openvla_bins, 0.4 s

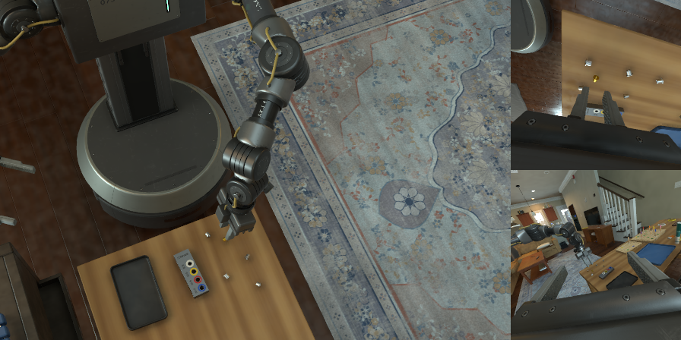R -498 52 1523, 97 22 0, -21 90 -39, 110. L -69 146 1770, -25 55 80, 42 80 -43, 26. Camera 1720, 3 -44 -90

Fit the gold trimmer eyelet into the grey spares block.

128 128 128 128 128 128 255 127 134 141 133 125 134 60
